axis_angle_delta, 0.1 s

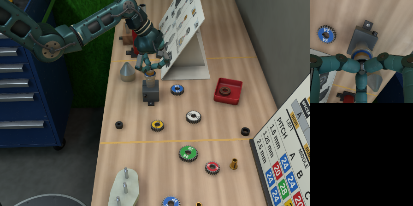R 584 32 124, 0 0 -100, -82 57 0, 9, tips 0 -12 131, 12 7 131, -12 7 131. Base. Camera 182 -833 858, 32 66 -68, 89 -46 -3

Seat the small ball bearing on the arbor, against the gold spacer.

position: -0.1 0.0 1.9; rotation: -0.20 -0.91 0.36 0.1; gripper: 2.4; thumb: 0.0 -1.0 0.3; index: 0.7 0.5 0.2; middle: -0.8 0.5 0.2
base: 0.0 0.0 0.0
